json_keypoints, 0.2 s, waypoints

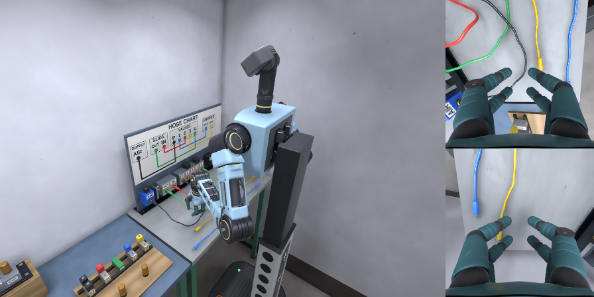R 267 -318 112, 18 -3 -98, 96 23 17, 24, tips 19 -20 131, 19 20 131, -19 21 131, -19 -20 131. L 272 188 115, 24 -5 -97, -93 27 -25, 25, tips 19 20 131, 19 -20 131, -19 -20 131, -19 20 131. Base. Camera -306 810 892, 50 -74 -45, -82 -58 4
{"right": {"points": [245.1, -313.9, 229.7, 245.7, -323.1, 108.0, 288.1, -312.9, 115.5], "thumb": [18.9, -20.3, 131.1], "index": [18.6, 20.2, 131.0], "middle": [-18.6, 20.8, 130.8], "ring": [-18.6, -20.1, 131.3]}, "left": {"points": [242.5, 193.9, 231.5, 251.1, 194.0, 109.7, 292.5, 181.9, 120.8], "thumb": [19.0, 20.4, 131.3], "index": [18.6, -20.4, 131.1], "middle": [-18.6, -20.2, 131.2], "ring": [-18.6, 19.9, 131.2]}, "base": [0.0, 0.0, 0.000]}

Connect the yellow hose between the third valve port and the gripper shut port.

{"right": {"points": [231.4, -373.0, 203.7, 218.1, -373.3, 82.4, 262.0, -371.6, 85.6], "thumb": [18.9, -20.9, 131.4], "index": [18.6, 20.9, 131.3], "middle": [-18.6, 20.3, 130.7], "ring": [-18.6, -20.0, 131.3]}, "left": {"points": [231.4, 184.1, 205.2, 222.0, 179.1, 83.6, 266.4, 176.5, 88.5], "thumb": [19.0, 21.0, 131.4], "index": [18.6, -21.5, 131.0], "middle": [-18.6, -20.8, 131.4], "ring": [-18.6, 20.4, 131.1]}, "base": [-0.2, 0.0, 0.000]}
